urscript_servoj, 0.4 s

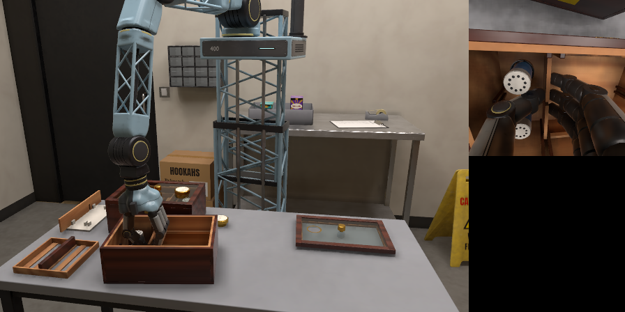R joints 10 82 6 82 2 19 -120, 720 -33 856, -3 11 -99, -33 94 12, 1, tips 0 -14 176, 30 11 179, 0 11 178, -30 11 179. Torso joints 890. Base. Camera 1521 530 1394, -90 -34 -28, -35 94 0
servoj([0.1676, 1.4288, 0.0964, 1.4273, 0.0395, 0.3371, -2.0992])
rq_move(253)
set_thumb([0.000, -0.014, 0.176])
set_index([0.030, 0.011, 0.179])
set_middle([0.000, 0.011, 0.178])
set_ring([-0.030, 0.011, 0.179])
set_torso([0.890])
set_base([0.000, 0.000, 0.0000])

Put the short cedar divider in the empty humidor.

servoj([0.1681, 1.4286, 0.0969, 1.4278, 0.0393, 0.3363, -2.0997])
rq_move(242)
set_thumb([0.000, -0.018, 0.176])
set_index([0.030, 0.015, 0.179])
set_middle([0.000, 0.015, 0.178])
set_ring([-0.030, 0.015, 0.179])
set_base([0.000, 0.000, 0.0001])
